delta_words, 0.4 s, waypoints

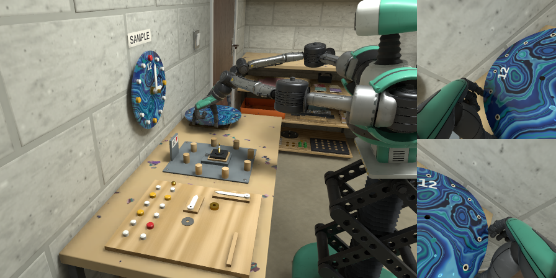R 55 487 1456, 1 100 0, -95 1 32, 81, tips 12 -1 124, 19 95 125, 4 95 125, -12 95 122, -28 96 107. L -14 487 1217, 0 100 -1, 97 0 -25, 57, tips 9 2 124, 13 -95 125, 6 -44 74, -10 -40 66, -21 -40 59. Base. Camera 528, 0 42 91, 100 0 0

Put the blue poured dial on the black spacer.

R up 25 near 5 ccw 1t510500500i505498501m500499500r500500500l500500500 L up 25 away 5 tipaway 0 close 2t507498501i502502501m500500499r500500500l500500499 B500500500
